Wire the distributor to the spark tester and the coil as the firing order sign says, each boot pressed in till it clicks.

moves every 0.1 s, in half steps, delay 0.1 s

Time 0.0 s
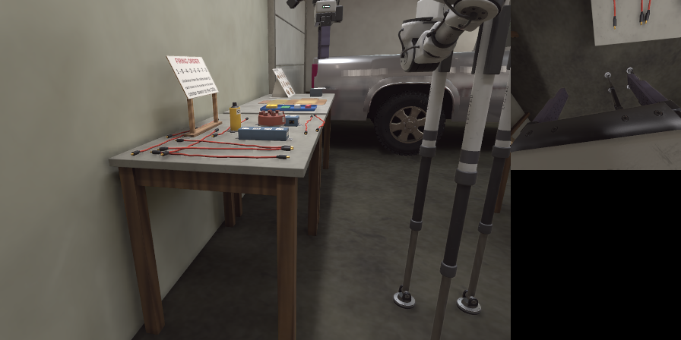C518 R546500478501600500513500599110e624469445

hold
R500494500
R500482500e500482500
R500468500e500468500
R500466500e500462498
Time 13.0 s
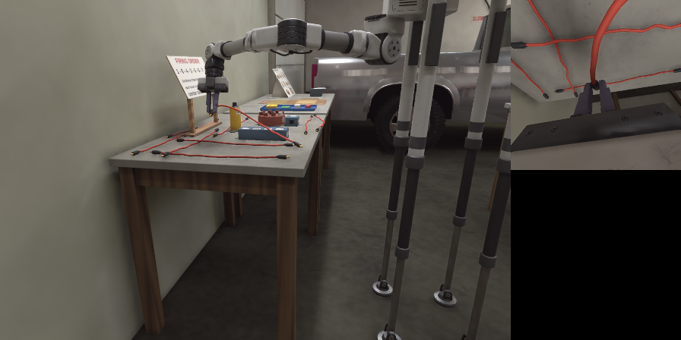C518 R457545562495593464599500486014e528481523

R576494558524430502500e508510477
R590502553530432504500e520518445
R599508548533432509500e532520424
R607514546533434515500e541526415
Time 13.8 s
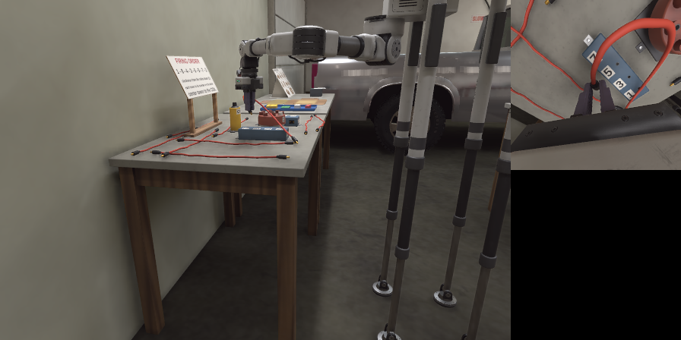C518 R495547583495600503570501572014e539488503

R600516550522436530500
R582510557518436531500
R561500565515436535500
R528490580511436537500e432492599
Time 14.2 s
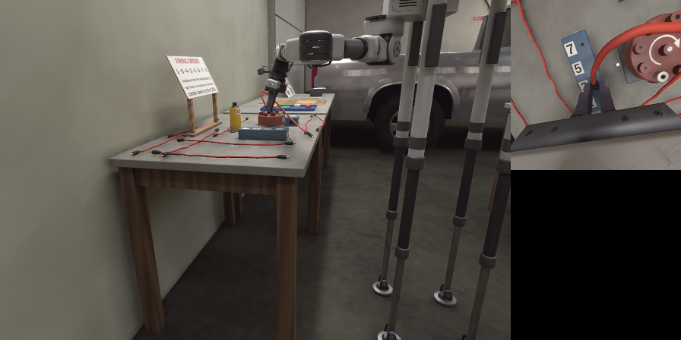C518 R514549594471595509531501595014e543492498

R499480590507436537500e417488638
R472474598501438534500e420476670
R460474599499442532500e440448682
R459480589496452530500e463428668
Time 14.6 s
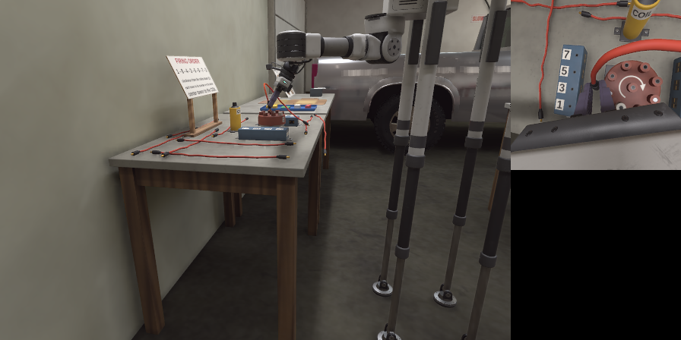C518 R513546612447585493489501599014e528489523

R464484573496462526500e485424643
R476500548497474518500e498450604
R484508529499484510500e501476560
R491510511500492504500e502490528
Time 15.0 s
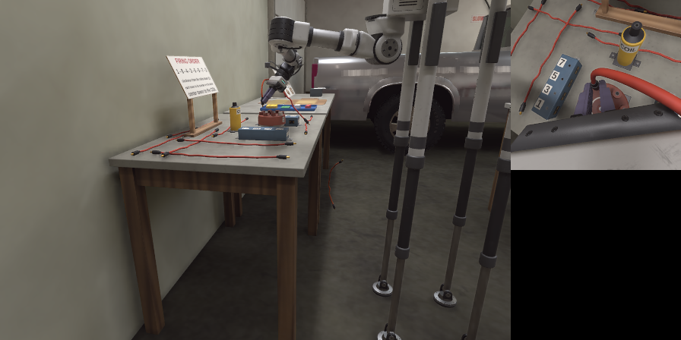C518 R506544625438575476464500593014e523476552

R498506504e499502508
Re500502502
R500502500
hold
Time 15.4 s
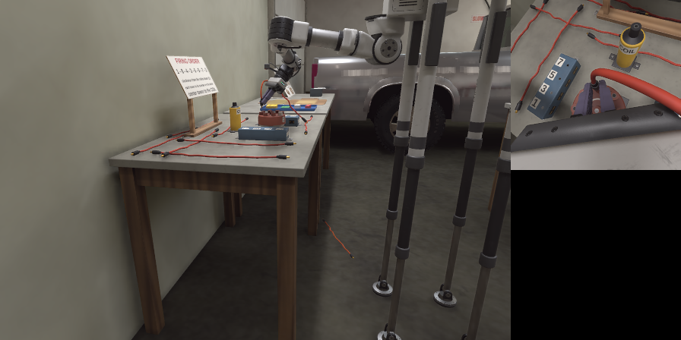C518 R505545626438574475462500593014e523476556

hold
hold
R502500504500508500500
R503500510500520500500
R506500521500538500500
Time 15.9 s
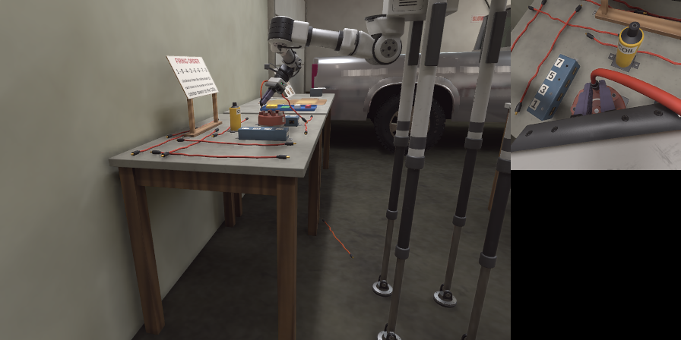C518 R505545626437574477466500594014e523475556

R508500529500554500500e505480466
R507500533500564500500e507476456
R510498531500564500500
R508498525500550498500
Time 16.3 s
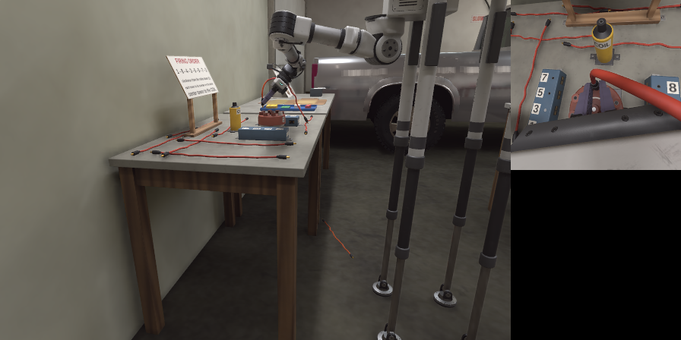C518 R507545632433574501503501600014e524472550

R505500516502532498500
R501500508502516500500
hold
R500500500
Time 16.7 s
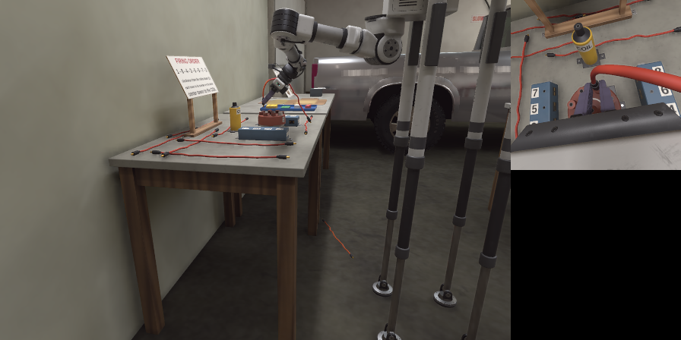C518 R508545635435574516523500597014e525471543

hold
hold
hold
hold
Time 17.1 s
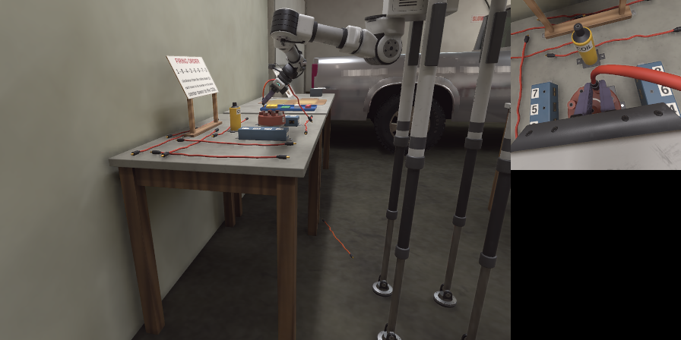C518 R508545635435574516523500597014e525471543

hold
hold
hold
R498506500
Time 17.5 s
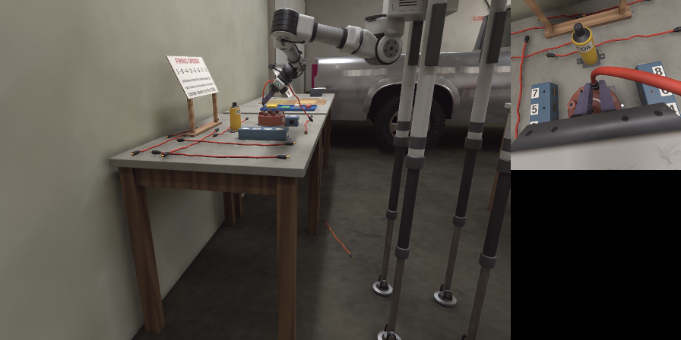C518 R508545635435574516523500597014e525471543

R498512498498500498500
R498516498
R498516500e498506504
R498516500e499504508
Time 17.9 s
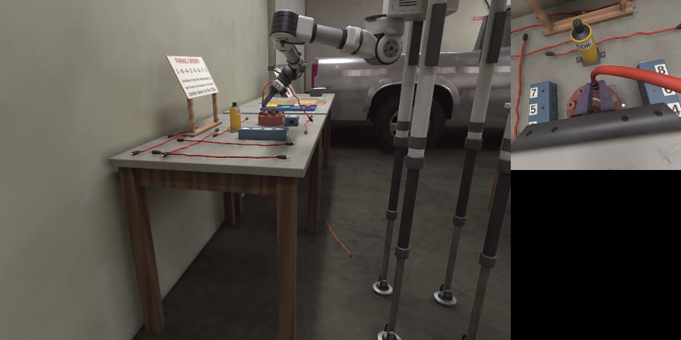C518 R508548634436575515523500597014e525473543

R498514500
R500516500
R500518500
hold
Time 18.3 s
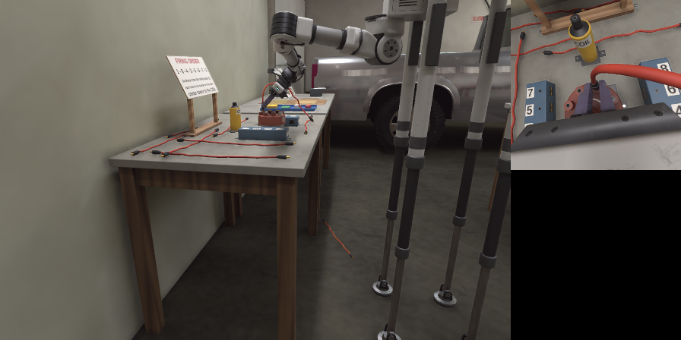C518 R507550635435575515523500597014e524474544

hold
hold
hold
hold
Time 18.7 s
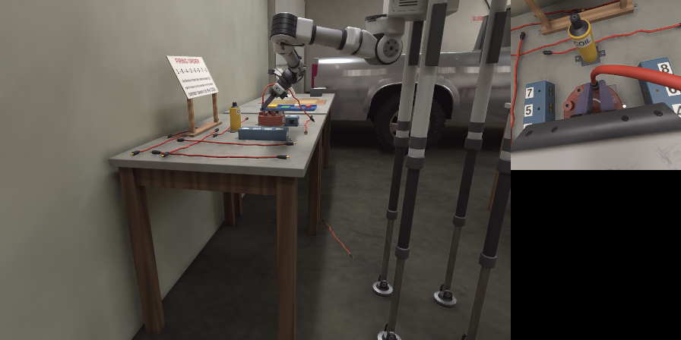C518 R507551635435574515523500597014e524475544

R500518500
R498526500
R498528500498500496500
R498530500498500494500
R498530500
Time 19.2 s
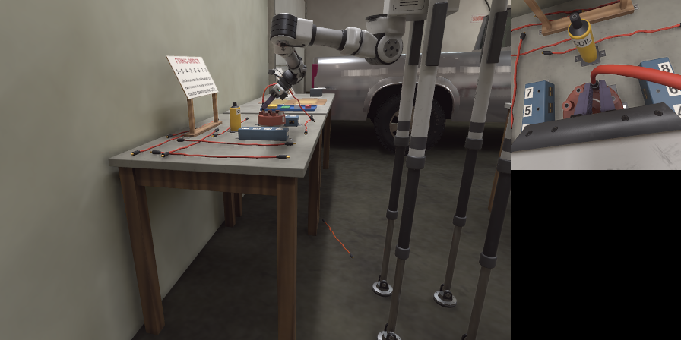C518 R507551635434573516523500597014e524475545

hold
R498514500
R500506500498500496500e500496498
R500502500e502490502
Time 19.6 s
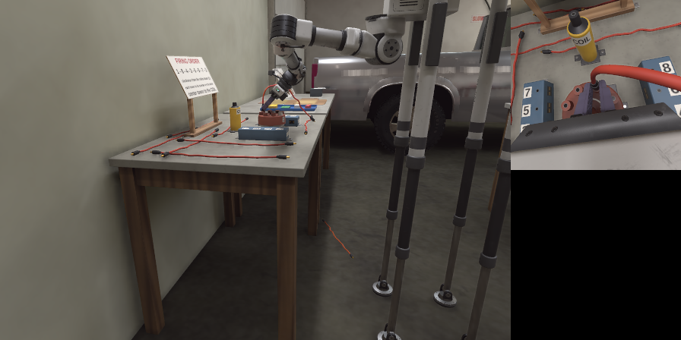C518 R507552635435574515523500597014e524476545

R500498500
hold
hold
hold
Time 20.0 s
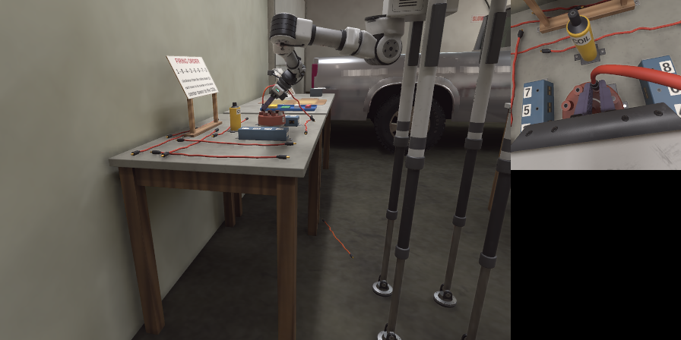C518 R507552635436575515523501597014e524475545

hold
R502498498502500502510
hold
hold
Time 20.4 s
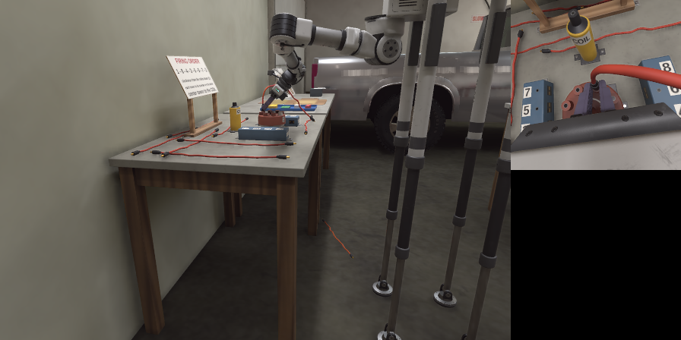C518 R507552635435575515523500597014e524475545

hold
hold
hold
hold
hold
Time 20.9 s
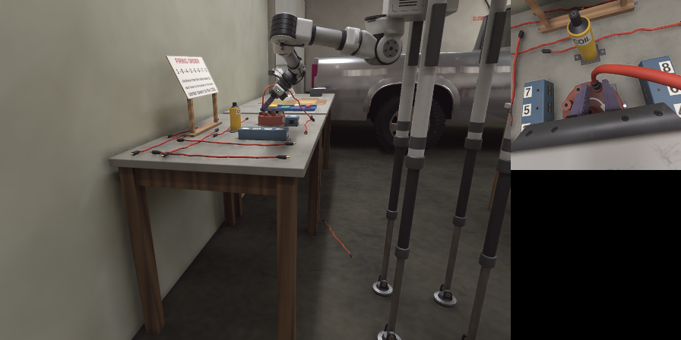C518 R508552634435574515523500597024e524475544

R502500500
R506498498
R518492497
R529486492498500498520
R547482488498498494500
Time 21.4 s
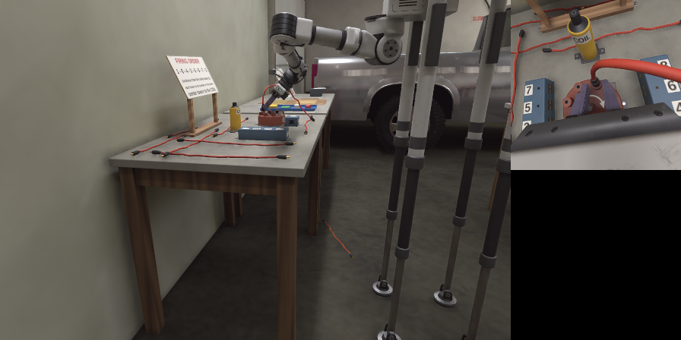C518 R510551634435575515523500597024e524475544

R564480483497498490500e504484500
R586480483495496482500e504480506
R598480484494494475500e501486510
R607484494494490469500e498502528
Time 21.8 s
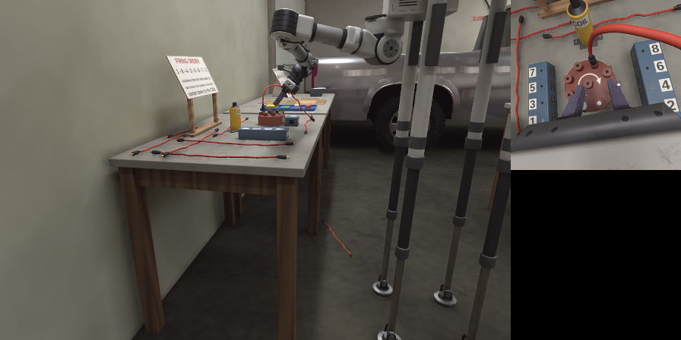C518 R524547631442581512521500598044e525472544

R610488511495488467500e494510548
R607494536495482467500e492518580
R604500558496478470500e494524602
R598504578498472470500e501532618
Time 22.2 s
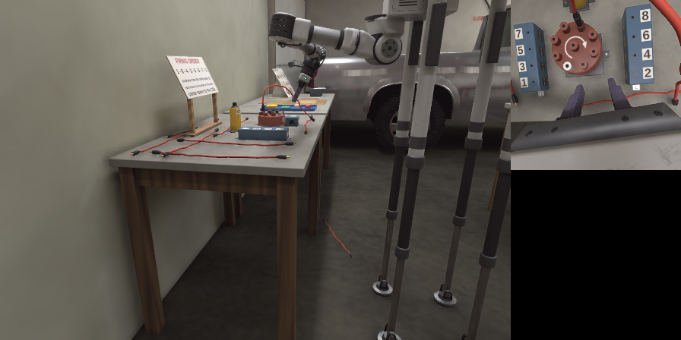C518 R545544634460591504511500599044e524473553

R593506588500470470500e511534621
R591508593500470472500e517536618
R587512595502470472500e522538606
R581520597504466472500e525544594
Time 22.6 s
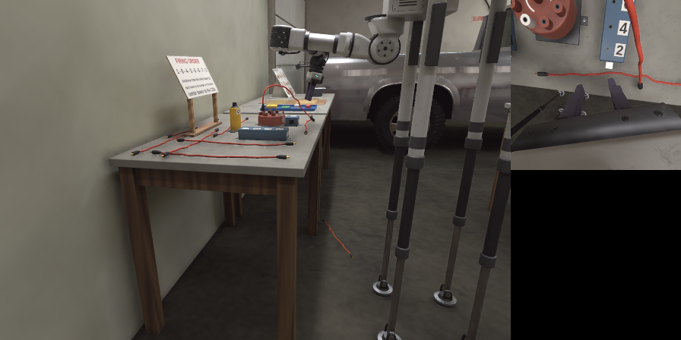C518 R564546652478598497491501600044e525479577

R569530596506464472500e526550580
R553544594508462473500e525560566
R537558591510460475500
R520566578512462477500
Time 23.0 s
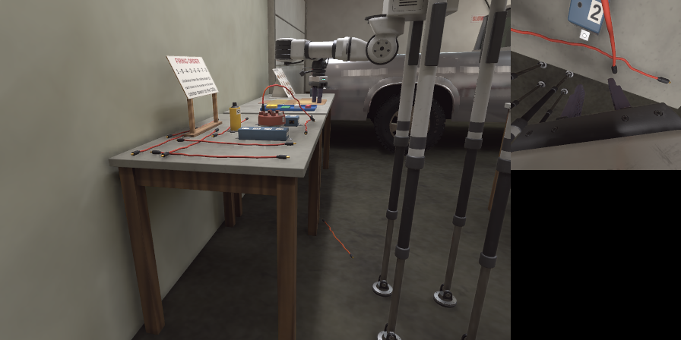C518 R576551669495600497469501595044e531489594

R507566563512466481500e511556515
R497556542509474487500e506540504
R494544526507484492500
R495528512
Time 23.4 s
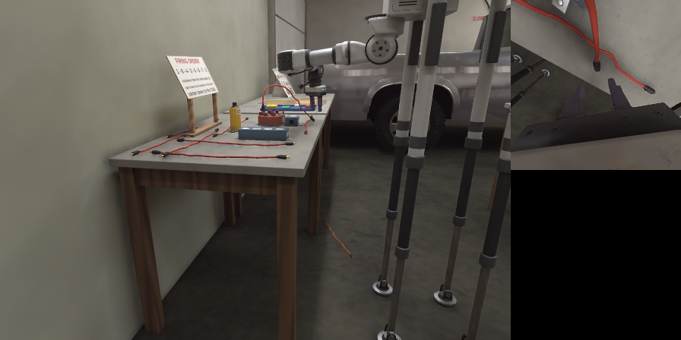C518 R579565683509599504446502584044e534500599

R496516502
R496506500502498500500
hold
hold
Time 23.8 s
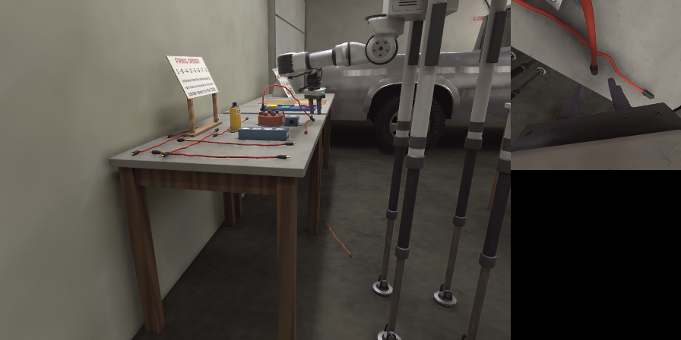C518 R578568684510599506444501583044e534503599

hold
R496504498500502502484
R492508497
R487518493
R483524493500502500500
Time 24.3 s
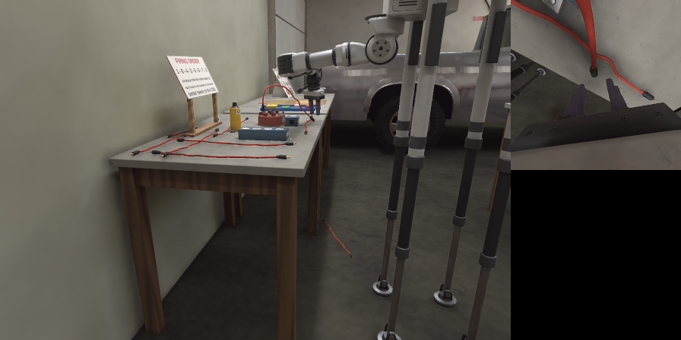C518 R577569683509599506445500583030e533503598

R483526491
R487522493
R492516495
R494510498
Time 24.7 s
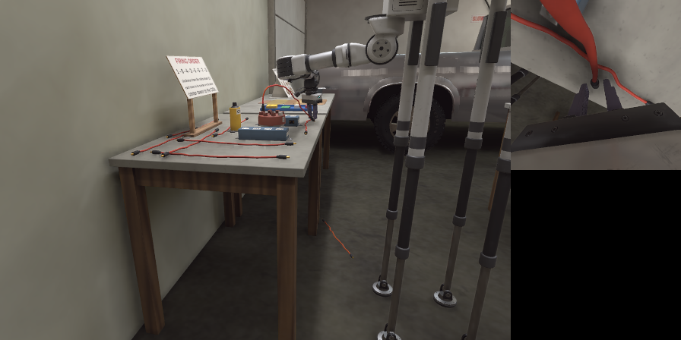C518 R574574682510599506446500584028e533506596

hold
hold
hold
R500500500500500502472
hold
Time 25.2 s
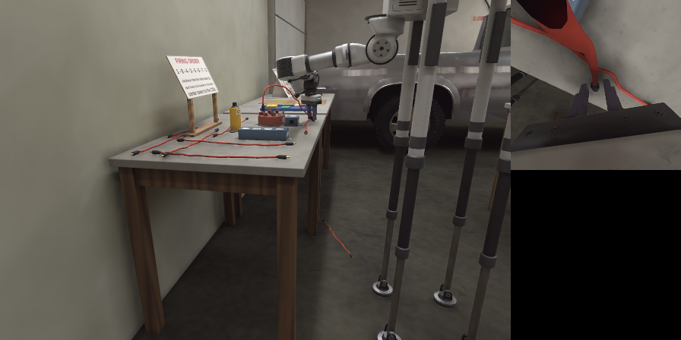C518 R574574681509599506446500584028e532507595

R502500500500500500500
hold
R500500500
hold
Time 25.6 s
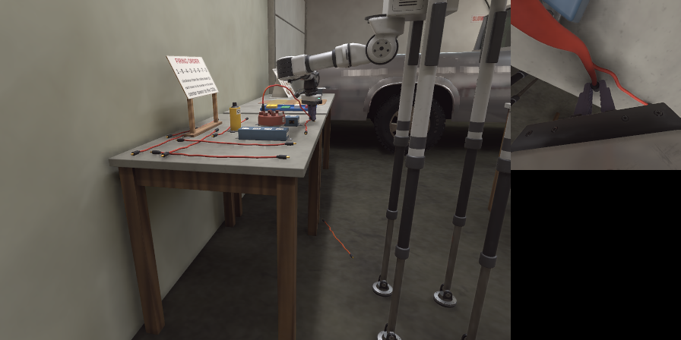C518 R574574681509599506446500584014e533507596

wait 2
R500496500
R500492500
R494480498500498502500e496480500
R484468495498496506500
R467454489491490513500
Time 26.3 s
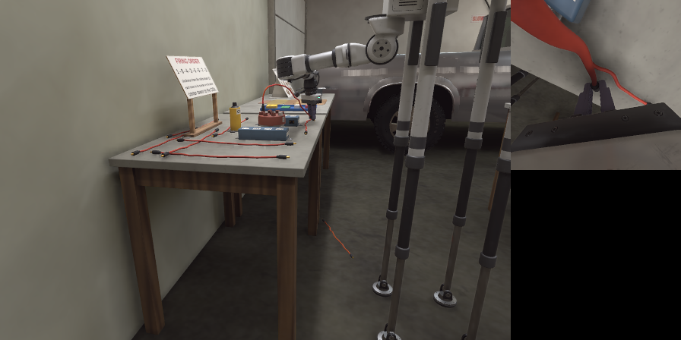C518 R573573681509599506445500584014e532505596

R449448484484484521500
R425446478478476528500
R406446471471470534500
R388452465463466537500e516434527
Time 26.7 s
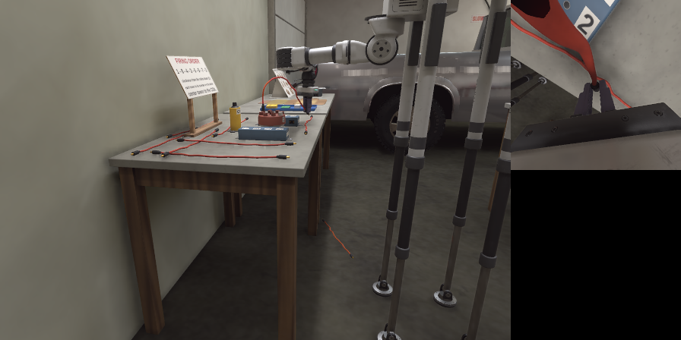C518 R563563678495600497437500577014e532496597

R381458463459464539500e525438540
R381468463455464537500e534438547
R384478465455466533500e544444554
R398488470462470525500e548456558
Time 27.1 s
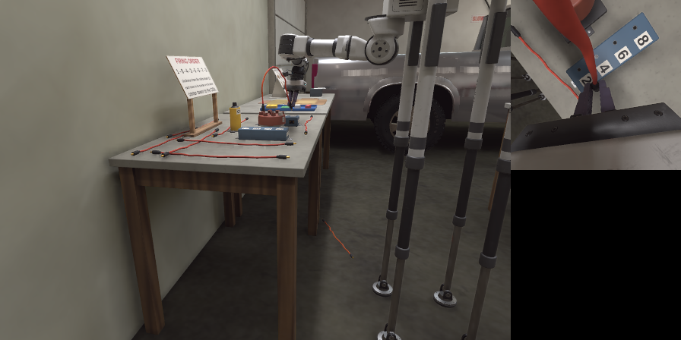C518 R540555671475591466420500560014e536484604

R418500476468476520500e540492549
R443510484479482514500e527516536
R467518489485490509500
R484514495494496504500
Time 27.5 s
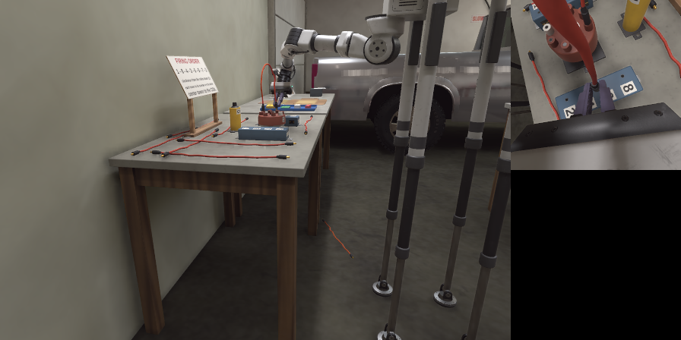C518 R523554666472576442410500544014e544480614

R494510498
hold
R500504500500500500500
hold
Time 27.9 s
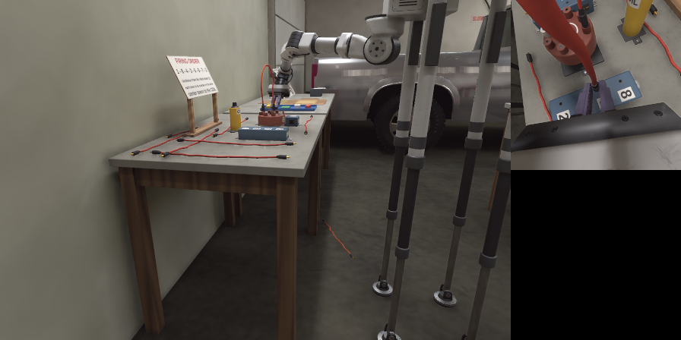C518 R521556665471574439409500542014e545483616

hold
hold
R496506500
R494514500498500500500
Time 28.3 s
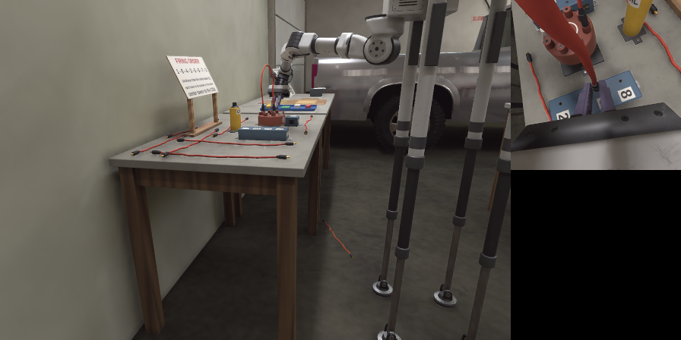C518 R521556665471574439409500542014e545483616

R494518500
R496518500498500502500
R498516500
R500516500
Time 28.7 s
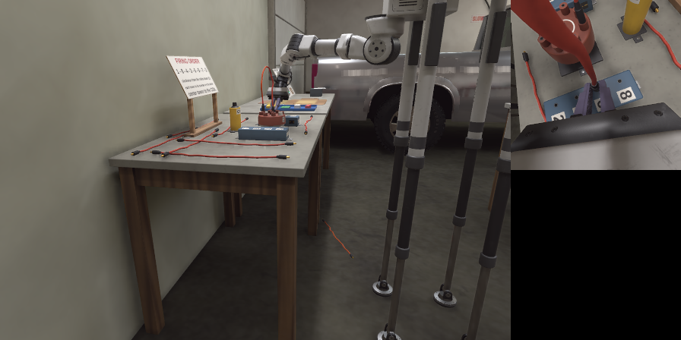C518 R520560665471573438409500542014e546486616

R500518500
R500518498
R500514500
hold
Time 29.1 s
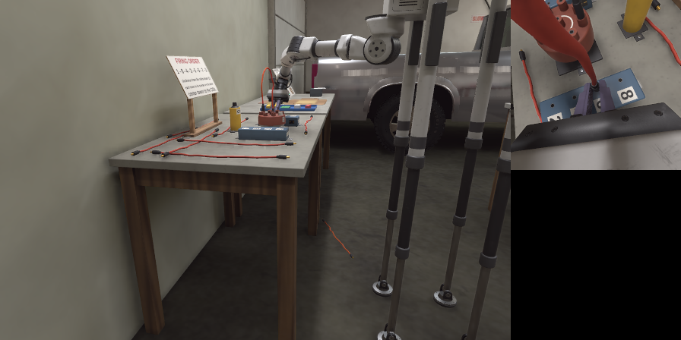C518 R520562665471573438409499542014e546488617

R500512500
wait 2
R500516500502500498500
R500524500
R500528498504500496500
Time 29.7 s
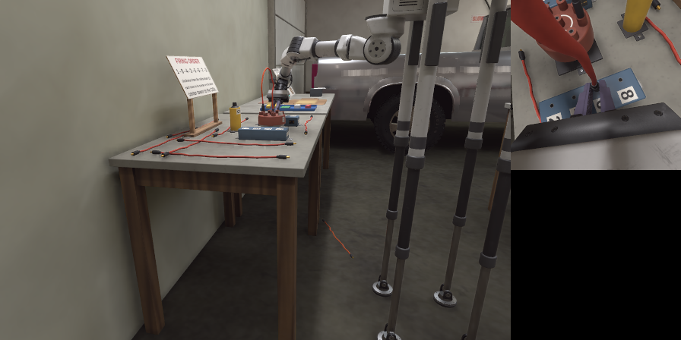C518 R520562665471573438409499542014e546488617

R498530498
hold
hold
R500518500502502498500
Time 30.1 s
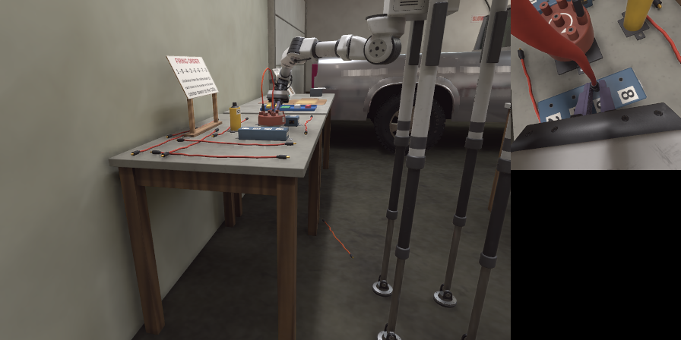C518 R520563665471573438409499542014e546489617

R500508500
R500502500500500498500
R500500502
hold
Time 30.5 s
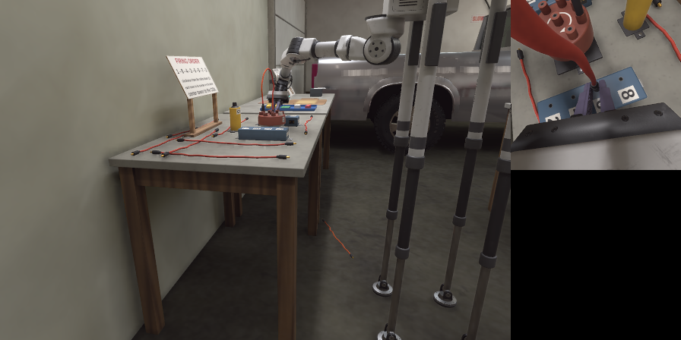C518 R520563665471573438409500542013e546489617

hold
R500510500502500500500e500496498
R498518498504500500500e496502498
R498526498504500498500e496508498
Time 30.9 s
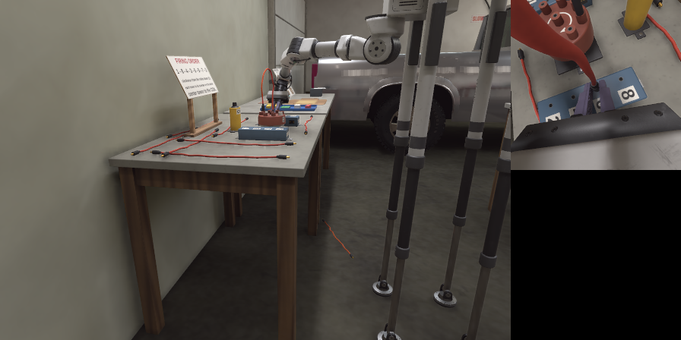C518 R520563665471573438409500542013e546489617

R498530498e496510496
R498532498
hold
hold
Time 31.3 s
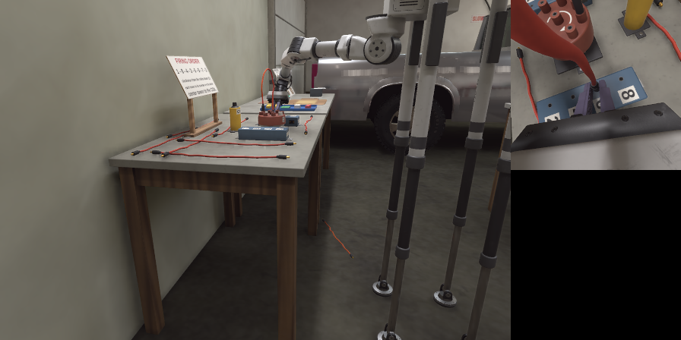C518 R520564665471573438409499542013e546489618

R498526498
R498516500502502498500
R500506500500502498500
R500500500
R500498502
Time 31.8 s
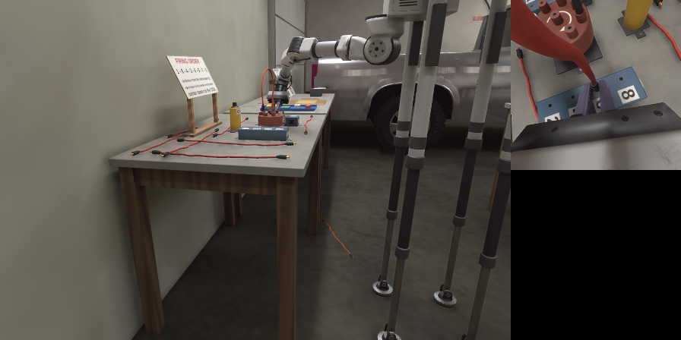C518 R520564665471573438409500542013e546489617

R500496502500500500500
hold
hold
R500496502500500500510
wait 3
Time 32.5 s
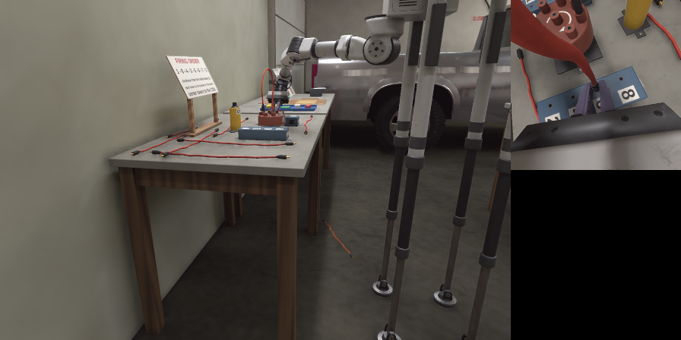C518 R520564665471573438409500542013e546488617

hold
hold
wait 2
R502500502
R504498506
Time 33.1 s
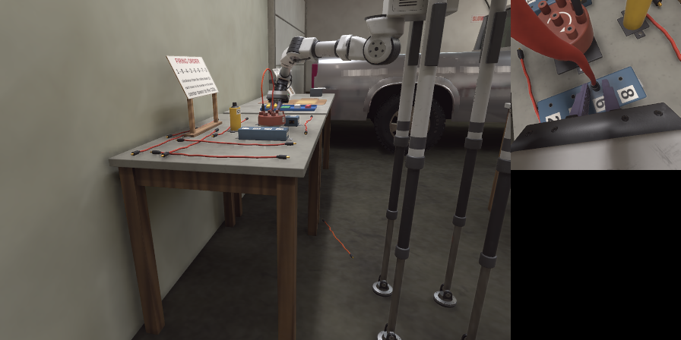C518 R520563665471573438409500542023e546488617

R509492513500502500500
R517488517500504500500
R529484514502512498500
R544484505506520496520
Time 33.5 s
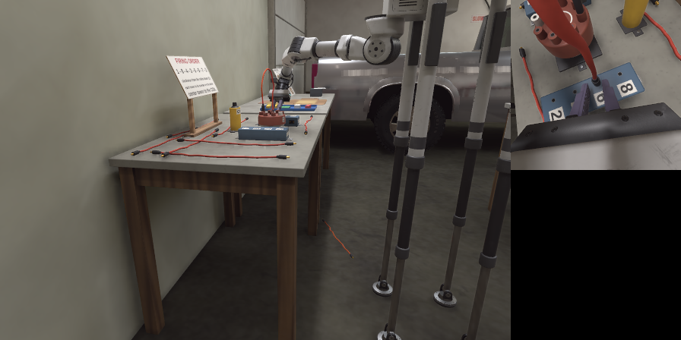C518 R522562668470573439410500544023e548488619

R557482486510532495500e471442462
R569484467513542491500e461432441
R573486443515552487500e452426418
R574490426515558483500e450432402
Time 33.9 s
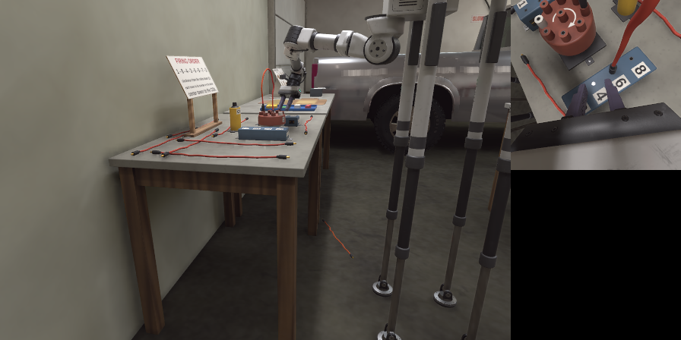C518 R534558664460579453424500564040e543478612

R565488415516560479500e450438390
R555488410514560477500e446470375
R537488417512552479500e450492376
R524492430508542481500
